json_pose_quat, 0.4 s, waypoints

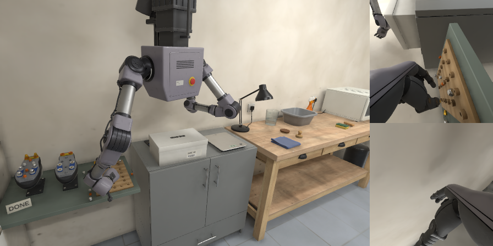R 237 -423 567, 2 -73 68, 82 40 41, 96, tips 15 -12 123, 26 105 124, 5 106 125, -16 106 122, -40 102 103. L 193 329 69, 85 2 -52, -14 97 -18, 13, tips 15 -27 125, 22 -66 126, 5 -43 74, -11 -40 66, -27 -37 59. Base. Camera -842 777 813, 65 -68 -34, -71 -70 3
{"right": {"position": [0.237, -0.423, 0.567], "rotation": [0.816, 0.349, 0.191, -0.420], "gripper": 0.096, "thumb": [0.015, -0.012, 0.123], "index": [0.026, 0.105, 0.124], "middle": [0.005, 0.106, 0.125], "ring": [-0.016, 0.106, 0.122], "little": [-0.040, 0.102, 0.103]}, "left": {"position": [0.193, 0.329, 0.069], "rotation": [0.486, -0.107, 0.866, -0.046], "gripper": 0.013, "thumb": [0.015, -0.027, 0.125], "index": [0.022, -0.066, 0.126], "middle": [0.005, -0.043, 0.074], "ring": [-0.011, -0.040, 0.066], "little": [-0.027, -0.037, 0.059]}, "base": [0.000, 0.000, 0.000]}

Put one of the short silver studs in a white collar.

{"left": {"position": [0.203, 0.329, 0.024], "rotation": [0.489, -0.116, 0.863, -0.041], "thumb": [0.016, -0.027, 0.124], "middle": [0.005, -0.044, 0.074]}}
